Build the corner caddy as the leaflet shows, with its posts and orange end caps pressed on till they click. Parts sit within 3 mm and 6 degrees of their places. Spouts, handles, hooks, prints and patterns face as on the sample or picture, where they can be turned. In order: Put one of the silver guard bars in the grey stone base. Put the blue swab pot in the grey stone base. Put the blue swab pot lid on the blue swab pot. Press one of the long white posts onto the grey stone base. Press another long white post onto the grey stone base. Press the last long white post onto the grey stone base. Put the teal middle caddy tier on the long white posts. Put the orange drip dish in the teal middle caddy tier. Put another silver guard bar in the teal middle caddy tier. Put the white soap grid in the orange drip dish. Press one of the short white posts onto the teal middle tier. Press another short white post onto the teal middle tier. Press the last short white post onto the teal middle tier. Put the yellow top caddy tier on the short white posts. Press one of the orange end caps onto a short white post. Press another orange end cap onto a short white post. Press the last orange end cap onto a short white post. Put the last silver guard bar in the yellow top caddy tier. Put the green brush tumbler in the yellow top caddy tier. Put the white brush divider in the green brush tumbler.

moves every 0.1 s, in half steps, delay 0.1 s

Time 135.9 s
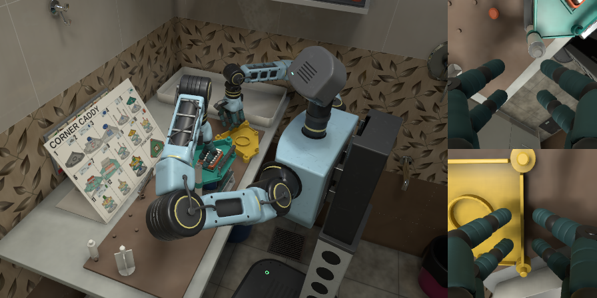C538 R514708551500600499432501573020t519482631i519518631m481518631r481482631e587658574 L485659434498600500594502534034t518525631i519475631m481475631r481524631e484636366

L397534434
L390554431
L390566431
L390570429498500499500
L390572429
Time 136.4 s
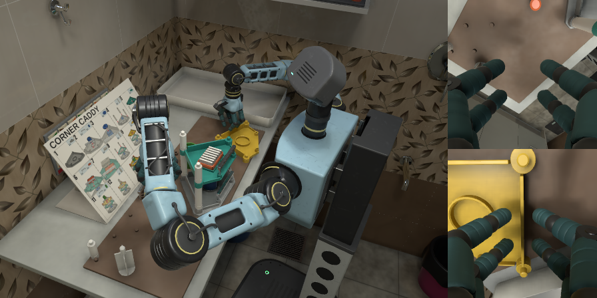C538 R514708551500600499432501573020t519482631i519518631m481518631r481482631e587658574 L462667421500600500594500534034t518525631i519475631m481475631r481525631e486646358

L390572429
L388572431
L390572431
L392572432e497506503
L399572434
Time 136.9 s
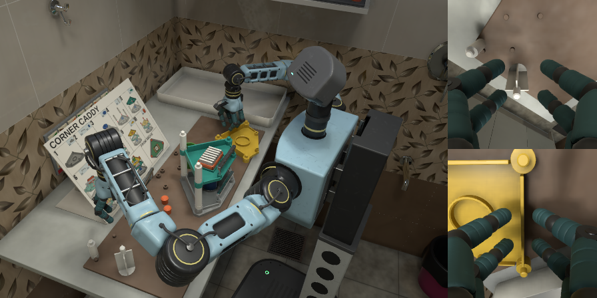C538 R514708551500600499432501573020t519482631i519518631m481518631r481482631e587658574 L437683406501600500594499534034t518525631i519475631m481475631r481525631e488653354

L415570443499500504500
L434568456
L457556471
L477544486
L491526495499500502500
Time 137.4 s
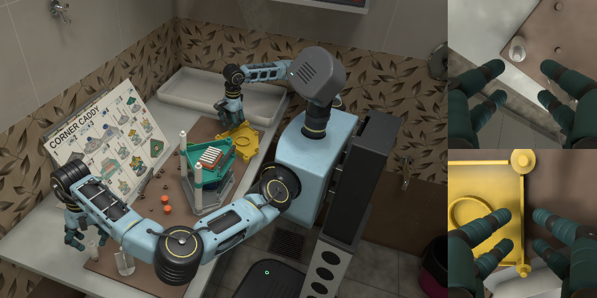C538 R514708551500600499432501573020t519482631i519518631m481518631r481482631e587658574 L421697396501600500594499534034t518525631i519475631m481475631r481525631e486654356

hold
hold
hold
L502514501
L502528501t500494500i500505500m500505500r500495500
L502536501t500497500i500503500m500502500r500497500
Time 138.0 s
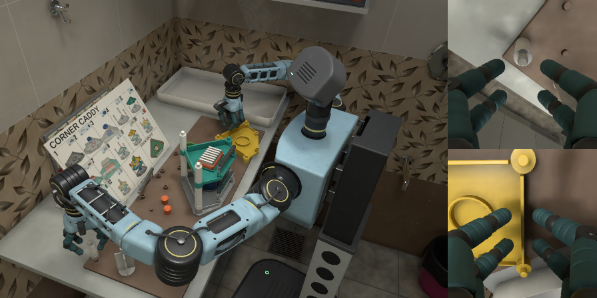C538 R514708551500600499432501573020t519482631i519518631m481518631r481482631e587658574 L420700395500600500594500534034t518525631i519475631m481475631r481525631e485655356

L504534499t500490497i500515496m500514496r500485496
L504526499t500495500i500505500m500504500r500496500
L503516499m500503501r500496501
L502510501t500503501i500496502m500500502r500499502
L502504501m500502501r500497501
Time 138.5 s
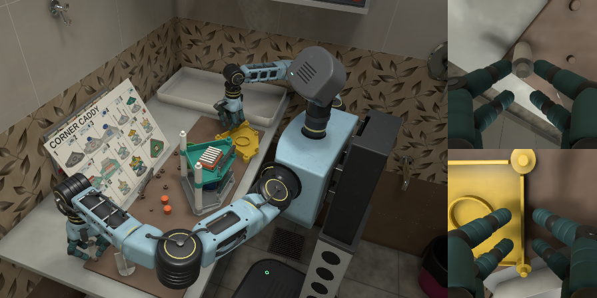C538 R514708551500600499432501573020t519482631i519518631m481518631r481482631e587658574 L420707395500600500594500534019t518518631i519482630m481483630r481517630e486656356

Lt500498500i500502500m500501500r500498500
Lt500487496i500517494m500515494r500485494
Lt500496500i500505500m500502500r500499500
Lt500497499i500507498m500506498r500493498
Lt500490496i500519492m500512495r500487494
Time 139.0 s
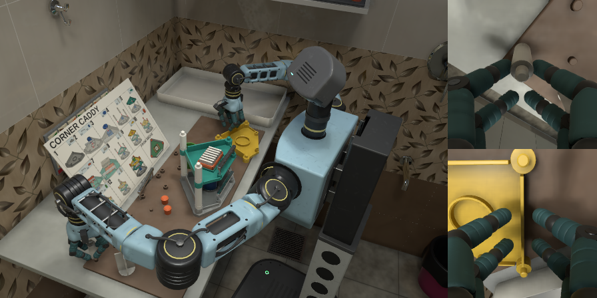C538 R514708551500600499432501573020t519482631i519518631m481518631r481482631e587658574 L420708395500600500594500534017t518516631i519483631m481491628r481508629e486657356

Lt500483492i500527486m500521489r500479488
Lt500486494i500523489m500516492r500484491
Li500522491m500513494r500487494
Lt500488496i500520492m500511495r500489495
Li500519492
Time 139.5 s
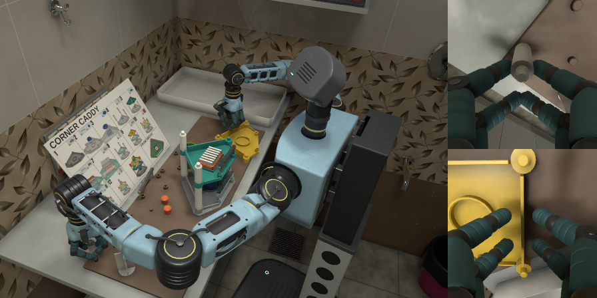C538 R514708551500600499432501573020t519482631i519518631m481518631r481482631e587658574 L420708395500600500594500534015t518516630i519484631m481494628r481505627e486657356

Lt500489496i500519492m500510495r500490495
Lt500490496i500517493m500508496r500492496
L502492501t500491497i500516494m500507497r500493497
L506482502t500489496i500519492m500510495r500490495
L515466513500502500500t500481492i500529485m500520489r500480488
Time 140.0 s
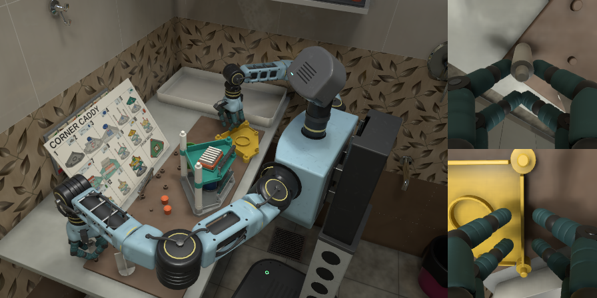C538 R514708551500600499432501573020t519482631i519518631m481518631r481482631e587658574 L420708395500600500594500534016t518516630i519484631m481493628r481505628e486657356

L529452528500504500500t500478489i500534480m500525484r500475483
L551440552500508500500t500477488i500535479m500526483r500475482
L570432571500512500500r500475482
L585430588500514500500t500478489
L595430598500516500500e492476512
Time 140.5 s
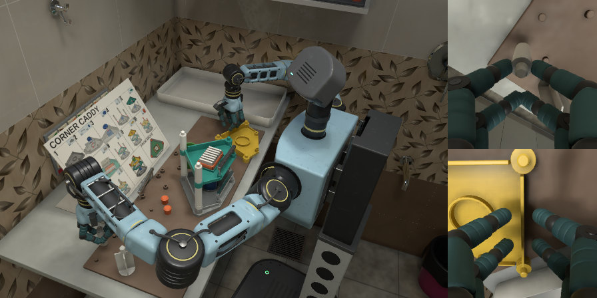C538 R514708551500600499432501573020t519482631i519518631m481518631r481482631e587658574 L427697403500600500595500530014t518514630i519484631m481494628r481504628e486655356

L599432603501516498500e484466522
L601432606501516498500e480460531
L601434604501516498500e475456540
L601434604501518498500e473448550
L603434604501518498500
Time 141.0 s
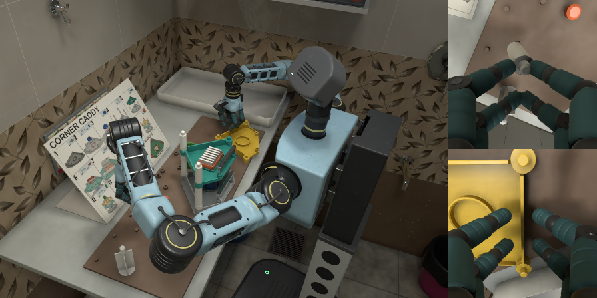C538 R514708551500600499432501573020t519482631i519518631m481518631r481482631e587658574 L448682425499600499598501518011t518513629i519486630m481494628r481504628e483648360

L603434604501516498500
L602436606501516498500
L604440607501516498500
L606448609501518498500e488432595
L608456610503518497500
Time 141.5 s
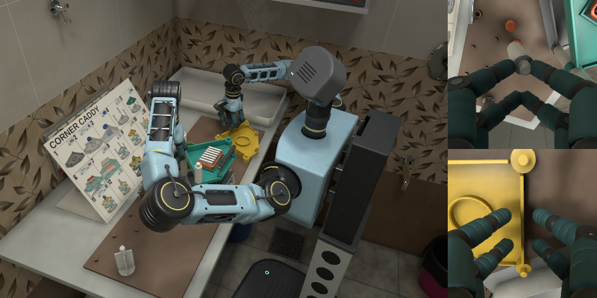C538 R514708551500600499432501573020t519482631i519518631m481518631r481482631e587658574 L470668448499600499600501505011t518513629i519486630m481494628r481504628e478635376

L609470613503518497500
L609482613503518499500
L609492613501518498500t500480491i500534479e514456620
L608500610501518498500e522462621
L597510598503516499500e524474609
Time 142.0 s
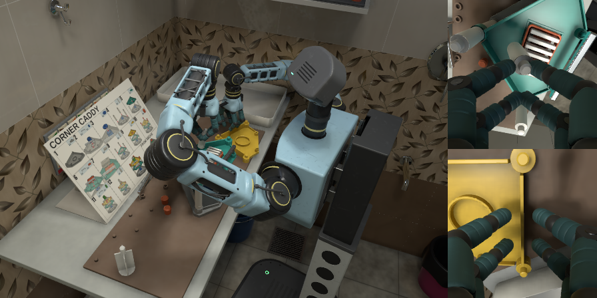C538 R514708551500600499432501573020t519482631i519518631m481518631r481482631e587658574 L494662473499600499600501491011t518513629i519486630m481494628r481504628e478622400

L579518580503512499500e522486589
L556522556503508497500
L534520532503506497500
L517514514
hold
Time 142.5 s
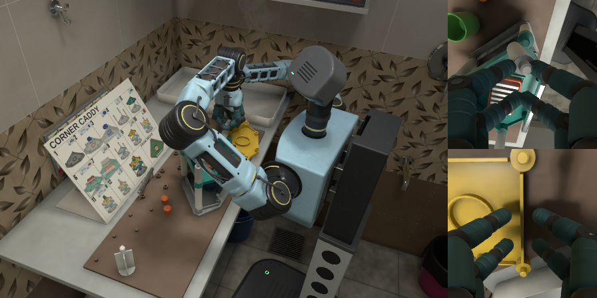C538 R514708551500600499432501573020t519482631i519518631m481518631r481482631e587658574 L509665489500600499598500483011t518513630i519486630m481494628r481504628e483619418

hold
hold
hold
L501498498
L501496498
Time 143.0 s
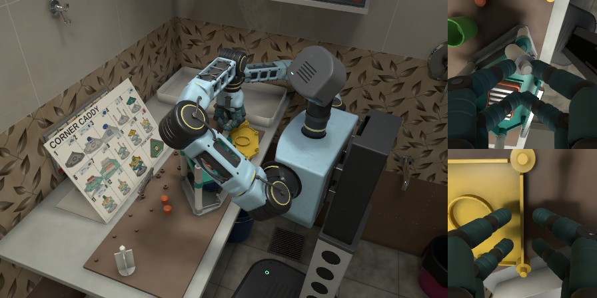C538 R514708551500600499432501573020t519482631i519518631m481518631r481482631e587658574 L510666490500600500598500482011t518514630i519486630m481494628r481504628e483619419

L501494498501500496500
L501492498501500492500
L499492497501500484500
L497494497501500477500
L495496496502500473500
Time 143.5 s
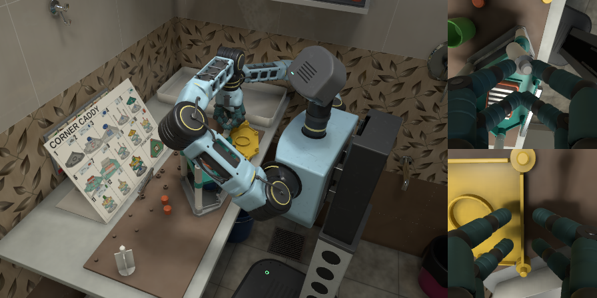C538 R514708551500600499432501573020t519482631i519518631m481518631r481482631e587658574 L510665490504600500598496482011t518514630i519486630m481494628r481504628e482620419

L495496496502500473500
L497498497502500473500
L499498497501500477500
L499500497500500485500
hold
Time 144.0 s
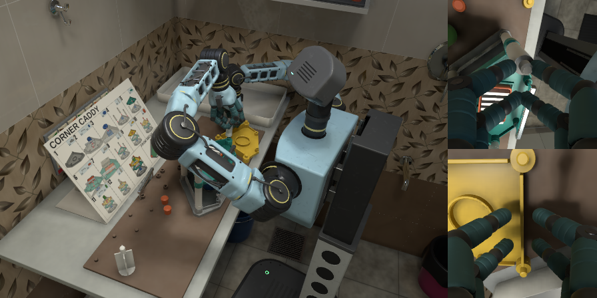C538 R514708551500600499432501573020t519482631i519518631m481518631r481482631e587658574 L509664490524597501596477482011t518514630i519486630m481494628r481504628e477626417

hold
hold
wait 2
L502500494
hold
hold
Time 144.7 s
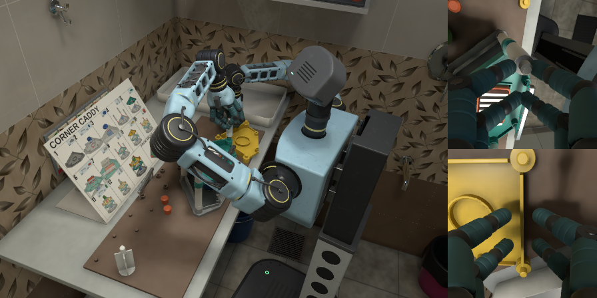C538 R514708551500600499432501573020t519482631i519518631m481518631r481482631e587658574 L509664490527596501595474482011t518514630i519486630m481494628r481504628e477627416

hold
L501502496499500504500
L501506496498500506500
L503510497496500505500
L503514497497500503500
L501516496
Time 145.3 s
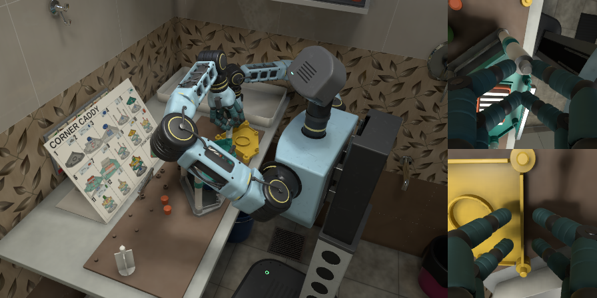C538 R514708551500600499432501573020t519482631i519518631m481518631r481482631e587658574 L509665489524597500595476482011t518514630i519486630m481494628r481504628e477626417

L501516498
L501512498
hold
hold
L501500496
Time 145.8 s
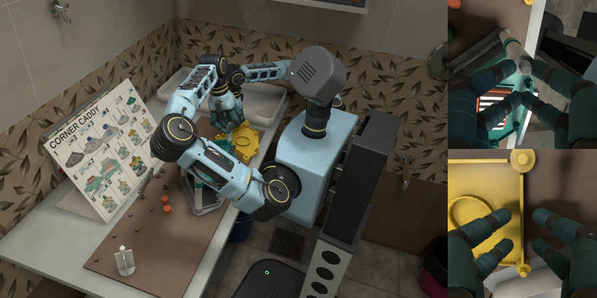C538 R514708551500600499432501573020t519482631i519518631m481518631r481482631e587658574 L510668490524597499596476482011t518514630i519486630m481494628r481504628e477627417

hold
hold
L501506496
L501514498
L501520498e500500500
L501524498499500502500e500502500
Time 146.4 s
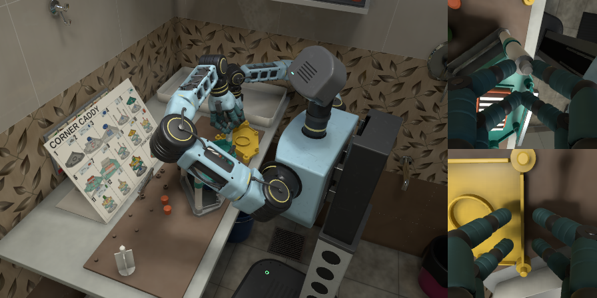C538 R514708551500600499432501573020t519482631i519518631m481518631r481482631e587658574 L510669489524597500596476482011t518514630i519487630m481494628r481504628e476627417

L501526496t500479489i500532480
L501530496
hold
hold
L501528496
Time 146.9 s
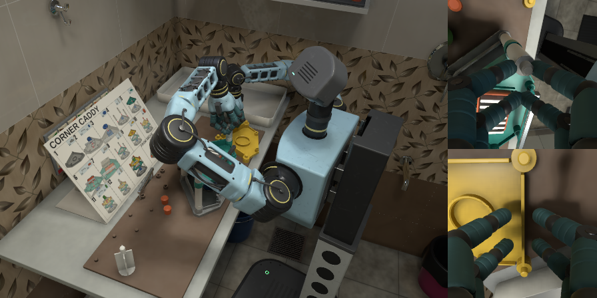C538 R515708551500600499432500573020t519482631i519518631m481518631r481482631e587658574 L510669490524597502596477482011t519514628i519487629m481494628r481504628e476627416

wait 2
L501514496
L501502496t500484494i500525487m500520488r500480488
L501498496t500494499i500509497m500507497r500493497
L503498497t500501500i500499500m500499500r500501500
L504498495t500503500i500497500m500497500r500503500
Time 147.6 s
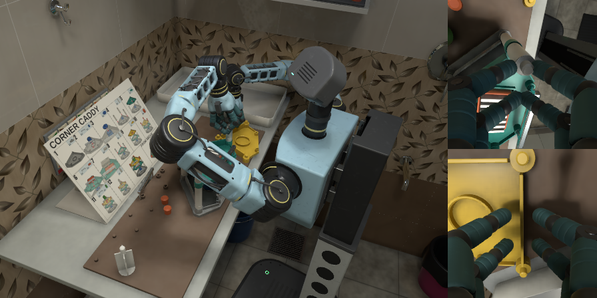C538 R514708551500600499432501573020t519482631i519518631m481518631r481482631e587658574 L509669490524597500596477482011t519515629i519487630m481494628r481504628e477627416

L504496495t500505500i500495500m500495500r500505500
L501490496t500511501i500491500m500486501r500515501
L501482496i500489501m500486502r500516502
L496466492t500505502i500492501m500487502r500514502
L488454484499496502500i500496501r500509502
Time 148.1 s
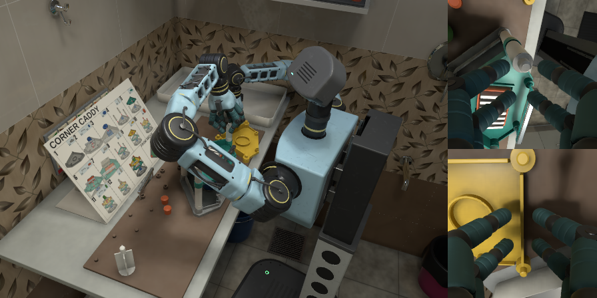C538 R514708551500600499432501573020t519482631i519518631m481518631r481482631e587658574 L510668489523597499596477482030t519524630i519478630m481483629r481516629e477626417

L472452464499490504500r500505501
L456460442498484508500e501486446
L436478419496478511500e496494421
L423494400494474513500m500499501e493506403
L413506390493470515500e494518393
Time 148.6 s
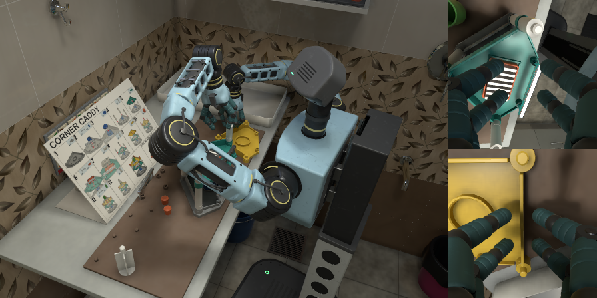C538 R514708551500600499432501573020t519482631i519518631m481518631r481482631e587658574 L502659481519598500598481491035t519525631i519474631m481476631r481525631e477624408

L409512385495468515500e499526391
L409518385495468515500
L410524387495468515500
L418540396495470515500
L424560404496472513500
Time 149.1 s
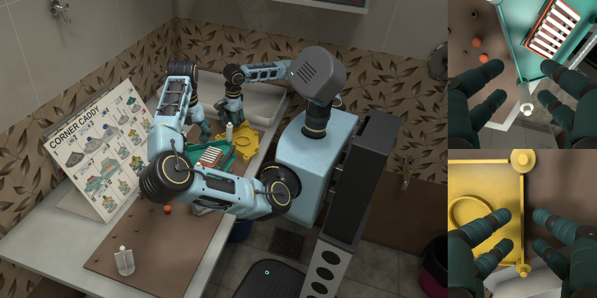C538 R514708551500600499432501573020t519482631i519518631m481518631r481482631e587658574 L482662457509600501599491515035t519525631i519474631m481475631r481525631e477630383

L437586421496478511500
L451608438497482510500
L468626456498488508500e512556449
L478634470499492504500e511550459
L489630482
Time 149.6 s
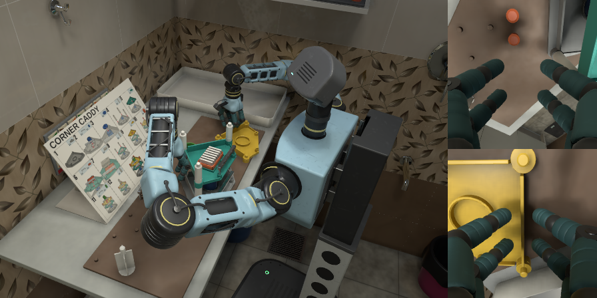C538 R514708551500600499432501573020t519482631i519518631m481518631r481482631e587658574 L468681441501600500595499531035t519525631i519474631m481475631r481525631e479643367

L494618487501496503500
L498592493
L499566496
L501536498
hold
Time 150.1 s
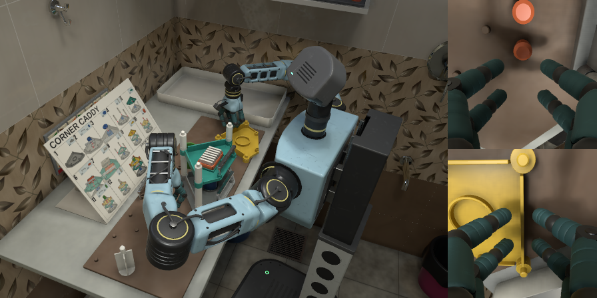C538 R514708551500600499432501573020t519482631i519518631m481518631r481482631e587658574 L466705438500600500594500534035t519525631i519474631m481475631r481525631e480651363

L503502499
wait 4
L502498501
hold
hold
L502498501
hold
hold
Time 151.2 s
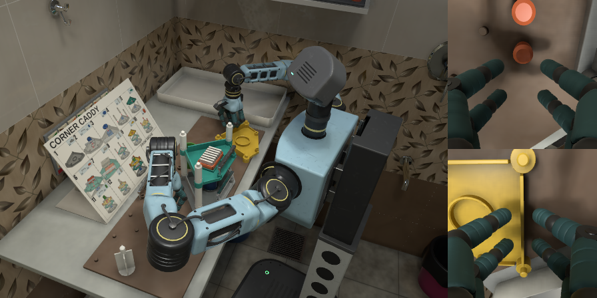C538 R514708551500600499432501573020t519482631i519518631m481518631r481482631e587658574 L466707438500600500594500534035t519525631i519474631m481475631r481525631e480652363

R503514499
R503528499
R503536499
R501534498t500506500i500495500m500495500r500506500
R503526499
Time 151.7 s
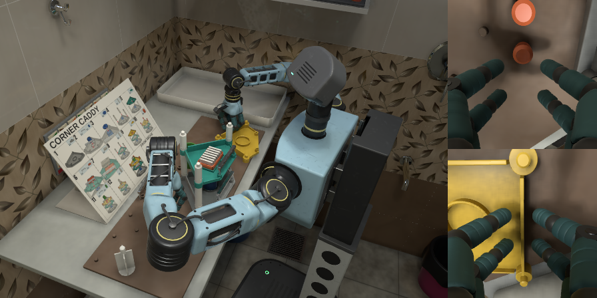C538 R514713551500600499432501573020t519482631i519518631m481518631r481482631e587659574 L466707438500600500594500534035t519525631i519474631m481475631r481525631e480652363

R503518499t500506500m500495500r500506500
Rt500506500i500495500m500495500r500506500
R502504501t500506500i500495500m500495500r500506500
Rt500506500i500495500m500495500r500506500
Rt500505500i500495500m500495500r500506500
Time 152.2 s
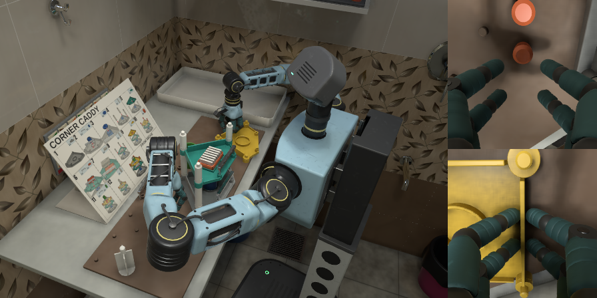C538 R514716551500600499432501573003t519491632i519511631m481511631r481491632e587660574 L466707438500600500594500534035t519525631i519474631m481475631r481525631e480652363

Rt500502499i500499499m500499499r500502499
R501498498t500510495i500486494m500486493r500514493
R501492498t500518489i500474484m500473483r500526483
R503482499t500523485i500466476m500465476r500534475e496490499
R503460499t500522486i500467477m500467477r500532476e496482499
R501438496r500532477e494476498 L503500499
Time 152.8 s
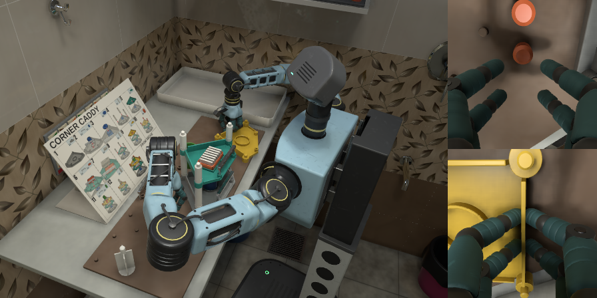C538 R514715551500600499432501573000t519495630i519508630m481508630r481494631e587660574 L466707438500600500594500534035t519525631i519474631m481475631r481525631e480652363

R499414491500502500500e489470496
R496394486m500468478e483464495
R494382479498504499500
R491376474498504499500
R491376470498504499500
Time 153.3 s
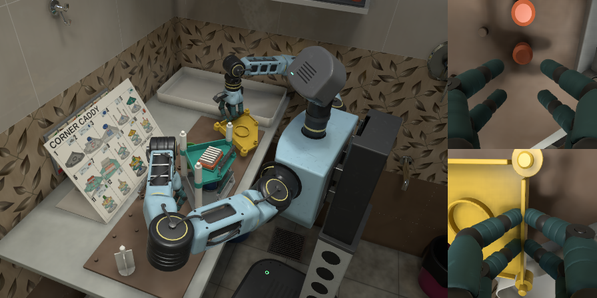C538 R513696549500600499433500574000t519494630i519508630m481507630r481494631e585653573 L466707438500600500594500534035t519525631i519474631m481475631r481525631e480652363

R491376470499504497500e460446481
R491376468497504497500e464430474
R490376465497506497500e471414466
R486384458496508499500e476406457
R483396448496510499500e477406448
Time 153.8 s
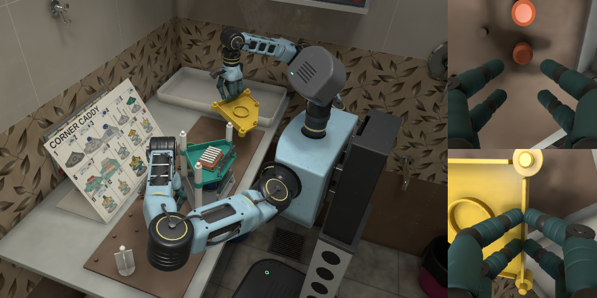C538 R511669542501600498435502576000t519494630i519508630m481507630r481494631e578639569 L466707438500600500594500534035t519525631i519474631m481475631r481525631e480652363

R476422429494512498500e466424447
R469446412494514498500e454446447
R463472398493516496500e442464450
R460488389493518496500e437474448
R457498383491520495500e435480446
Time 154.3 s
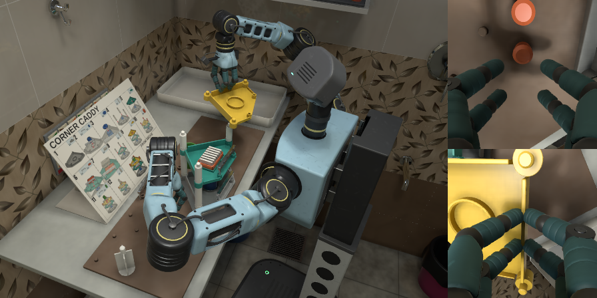C538 R505653526503600494443506582000t519494630i519508630m481507630r481494631e570624557 L466707438500600500594500534035t519525631i519474631m481475631r481525631e480652363

R458502382490520497500e435484439
R458504382490520497500e437488436
R459504384490518497500e438492432
R463508394490516497500
R470512411492514498500
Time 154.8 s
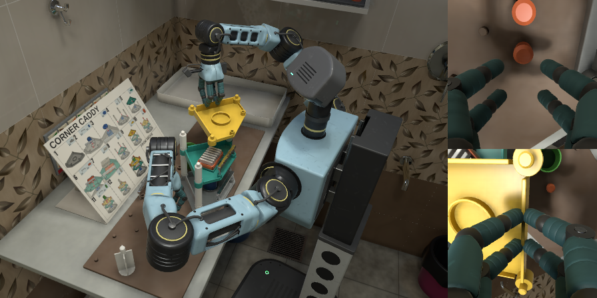C538 R495653500505599489456512589000t519494630i519508630m481507630r481494631e555619544 L466707438500600500594500534035t519525631i519474631m481475631r481525631e480652363

R478514436494512498500t500521487m500469479r500533475
R488514460496508499500
R495510482
hold
hold
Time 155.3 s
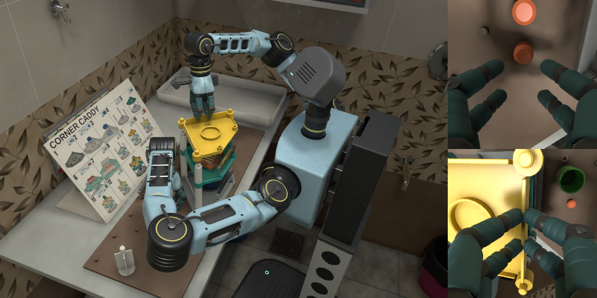C538 R489656486506599485463516592000t519494630i519508630m481507630r481494631e548620535 L466707438500600500594500534035t519525631i519474631m481475631r481525631e480652363

hold
hold
R504498501498500499500
R504500501
R504502501497500501500
R504508499495498503500
